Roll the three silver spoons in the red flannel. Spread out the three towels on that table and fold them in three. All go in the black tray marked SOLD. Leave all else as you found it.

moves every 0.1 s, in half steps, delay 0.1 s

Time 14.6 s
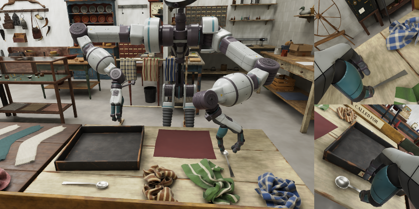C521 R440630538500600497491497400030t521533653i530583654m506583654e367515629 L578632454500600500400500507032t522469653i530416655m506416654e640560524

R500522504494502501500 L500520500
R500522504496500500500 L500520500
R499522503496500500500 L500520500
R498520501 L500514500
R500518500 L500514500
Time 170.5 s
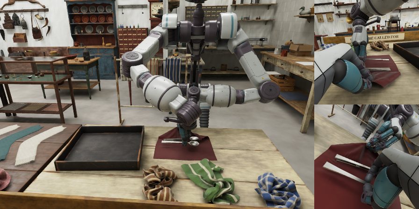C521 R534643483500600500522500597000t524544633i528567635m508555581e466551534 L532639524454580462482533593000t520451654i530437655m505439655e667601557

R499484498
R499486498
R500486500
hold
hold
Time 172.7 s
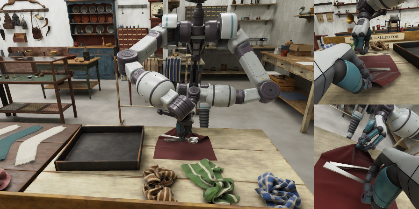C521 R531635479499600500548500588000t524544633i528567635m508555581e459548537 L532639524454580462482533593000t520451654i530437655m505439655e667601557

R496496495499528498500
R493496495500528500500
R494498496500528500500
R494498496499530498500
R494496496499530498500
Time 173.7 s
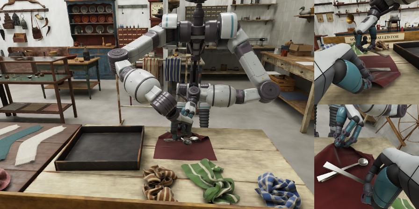C521 R528633477499600501587500549000t524544633i528567635m508555581e446548546 L532639524454580462482533593000t520451654i530437655m505439655e667601557

R494498496499530498500
R495498498499532498500e470492521
R493500499498532501500
R495498498498532501500
R496498500500532500500
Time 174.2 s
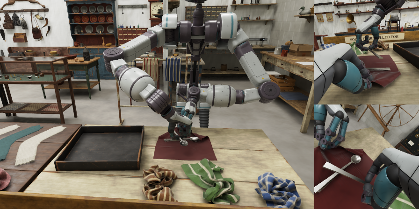C521 R527633476499600500598501522000t524544633i528567635m508555581e438547551 L532639524454580462482533593000t520451654i530437655m505439655e667601557

R496500500499532498500
R496500500499532498500
R496500500500532500500e476486519
R496498500500534500500
R498498501499532498500
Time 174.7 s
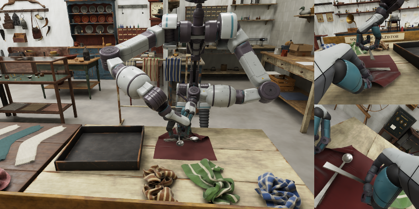C521 R525633476499600501600501491000t524544633i528567635m508555581e432545557 L532639524454580462482533593000t520451654i530437655m505439655e667601557

R498498501499520498500
hold
hold
hold
hold
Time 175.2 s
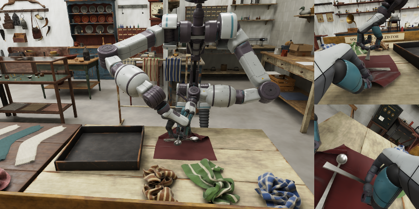C521 R525632476500600501597500475000t524544633i528567635m508555581e429544559 L532639524454580462482533593000t520451654i530437655m505439655e667601557

hold
hold
R501502502501508502500
R499502503501516502500
R499500503501522502500
R498500505501524502500e491480504
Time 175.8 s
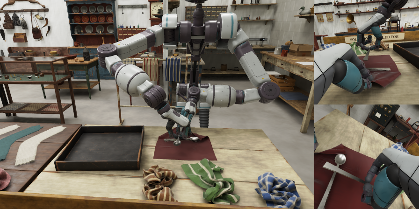C521 R525633476500600501595501468000t524544633i528567635m508555581e428543560 L532639524454580462482533593000t520451654i530437655m505439655e667601557

R498500505501526502500
R498498505501528502500t501504498
R499502507502532504500
R500500504502534504500
R500498504501534502500
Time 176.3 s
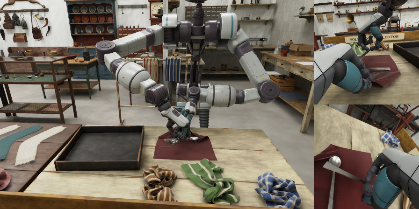C521 R524633478498600503583504444000t524544633i528567635m508555581e426538561 L532639524454580462482533593000t520451654i530437655m505439655e667601557

R499500507503536501500
R499500507504536503500e496502506
R498500505502536504500
R499500507502536504500
R498502510504536503500
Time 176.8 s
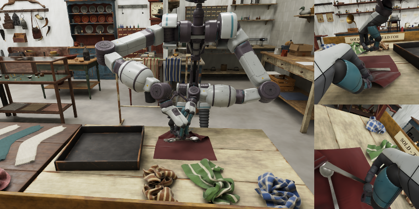C521 R524633480497600506559507420000t524544633i528567635m508555581e425539563 L532639524454580462482533593000t520451654i530437655m505439655e667600557

R499498507504536503500
R499500507502534504500
R499502507502532504500e505512497
R500500509504530503500
R498500510504528503500
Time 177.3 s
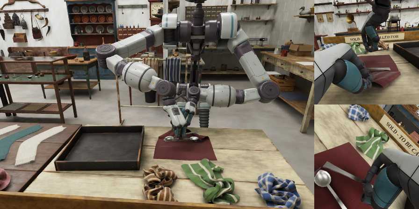C521 R524633482498599510531510405000t524544633i528567635m508555581e425544565 L532639524454580462482533593000t520451654i530437655m505439655e667601557

R498502510504526503500
R499502512504522503500
R499500512504520503500
R500502513505518502500
R502504517507514501500
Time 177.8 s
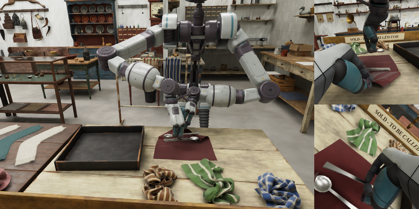C521 R523633485499599513510513401000t524544633i528567635m508555581e426547564 L532639524454580462482533593000t520451654i530437655m505439655e667601557

R500504522507514501500e503500496
R500504527507514501500e503498496
R501506529509514500500
R501508529509512500500
R500508527509510500500
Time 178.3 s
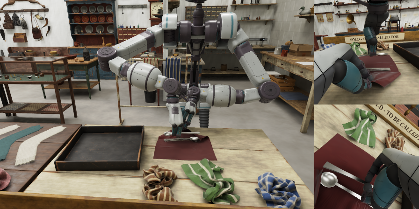C521 R524635492502598521495521402000t524544633i528567635m508555581e427548564 L532639524454580462482533593000t520451654i530437655m505439655e667601557

R501506524507510501500
R502506521504508500500
R502508517504504500500
R499510512
R501510506
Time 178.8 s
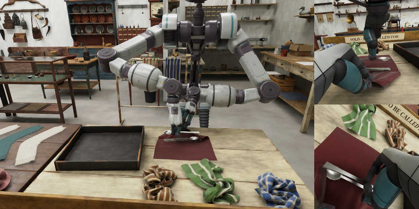C521 R524637498503597526489526404000t524544633i528567635m508555581e427549565 L532639524454580462482533593000t520451654i530437655m505439655e667601557

R500510504
R499508503
R501504502
hold
R500500500
hold
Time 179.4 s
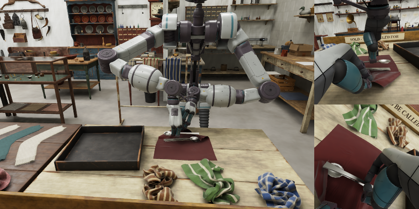C521 R524639499503596526489526404000t524544633i528567635m508555581e427551565 L532639524454580462482533593000t520451654i530437655m505439655e667601557

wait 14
R499502498
R501504497500498500500
R501508497
R500508496500498500500
R500508496
R501508497
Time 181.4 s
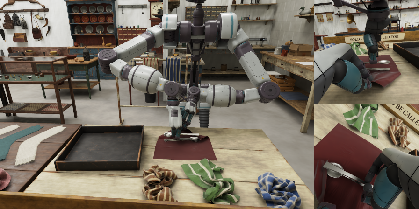C521 R524640498503596526490526404000t524544633i528567635m508555581e427551565 L532639524454580462482533593000t520451654i530437655m505439655e667601557

R500508500
R500508500
R500508500
R500508500
R498508501e499496498
